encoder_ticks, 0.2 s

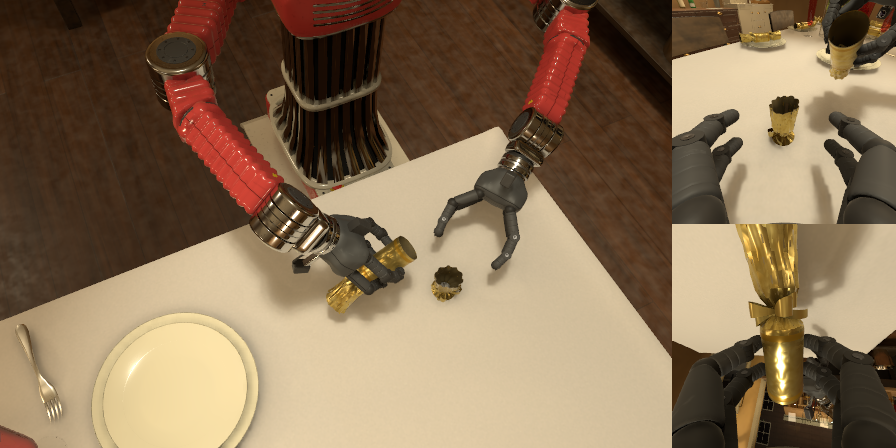R joints 107 39 -94 52 -51 72 16, 740 -250 906, 22 62 -76, -97 19 -13, 39, tips 18 -29 146, 18 26 146, -18 27 146, -18 -28 146. L joints 90 20 -85 69 -78 23 -114, 755 -80 852, 47 -78 -41, -85 -52 0, 100, tips 18 58 146, 18 -58 146, -18 -58 146, -18 58 147. Torso joints 270. Camera 1039 -497 1748, -42 22 -88, 42 91 2
3269,2490,979,2641,1471,2862,2233,39,18,-29,146,18,26,146,-18,27,146,-18,-28,146,3067,2270,1082,2833,1161,2312,746,100,18,58,146,18,-58,146,-18,-58,146,-18,58,147,270

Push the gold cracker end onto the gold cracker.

3253,2509,1010,2637,1511,2869,2212,24,18,-17,144,18,10,142,-18,11,142,-18,-11,142,3062,2258,1083,2819,1160,2309,739,100,18,58,147,18,-58,146,-18,-58,146,-18,58,146,270
